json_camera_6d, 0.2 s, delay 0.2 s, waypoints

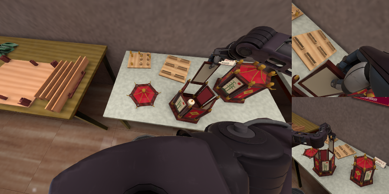R 324 -159 487, 2 49 87, 16 -86 48, 6, tips 13 29 105, 20 48 105, 5 47 105, -8 35 49, -19 35 44. Base. Camera 692, 0 -47 -88
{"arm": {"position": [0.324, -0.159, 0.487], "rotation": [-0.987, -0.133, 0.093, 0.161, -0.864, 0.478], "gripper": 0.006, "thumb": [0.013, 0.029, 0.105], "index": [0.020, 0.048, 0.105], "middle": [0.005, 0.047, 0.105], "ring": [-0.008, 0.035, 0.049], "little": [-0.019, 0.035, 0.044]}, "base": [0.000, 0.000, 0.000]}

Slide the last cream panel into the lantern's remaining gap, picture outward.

{"arm": {"position": [0.324, -0.121, 0.560], "rotation": [-0.980, -0.174, 0.098, 0.200, -0.865, 0.460], "gripper": 0.000, "thumb": [0.013, 0.036, 0.102], "index": [0.019, 0.044, 0.103], "middle": [0.005, 0.043, 0.103], "ring": [-0.008, 0.035, 0.049], "little": [-0.018, 0.034, 0.044]}, "base": [0.000, 0.000, 0.001]}
